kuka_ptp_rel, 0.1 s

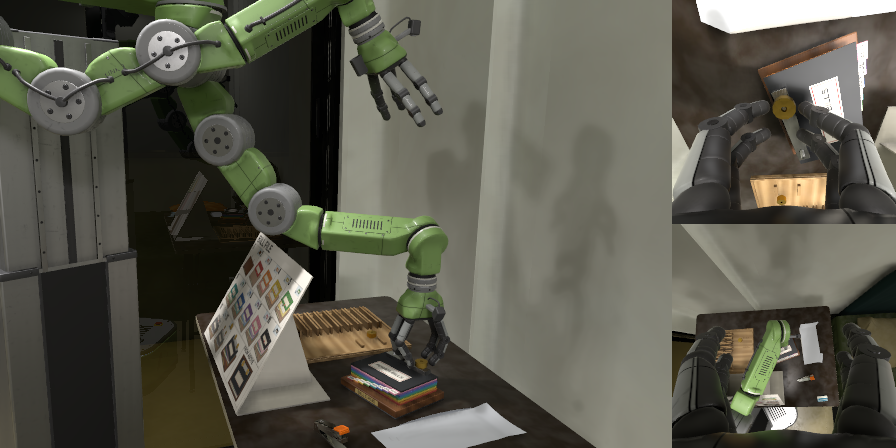R joints -56 58 48 16 151 107 -127, 465 405 579, 23 50 -83, 87 -48 -5, 126, tips 18 -74 147, 18 74 147, -18 74 147, -18 -74 147. L joints 36 23 3 62 147 106 169, 464 477 77, 0 0 -100, -52 -86 0, 31, tips 18 24 147, 18 -24 146, -18 -24 147, -18 23 147. Torso joints 826. Base. Camera 1086 -462 578, -66 72 -20, 73 68 2

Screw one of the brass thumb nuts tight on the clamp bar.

L: GRIP(22.7)
L: SET_thumb({thumb_x 0.0, thumb_y -1.3, thumb_z 0.0})
L: SET_index({index_x 0.0, index_y 1.0, index_z 0.0})
L: SET_middle({middle_x 0.0, middle_y 1.0, middle_z 0.0})
L: SET_ring({ring_x 0.0, ring_y -1.0, ring_z 0.0})
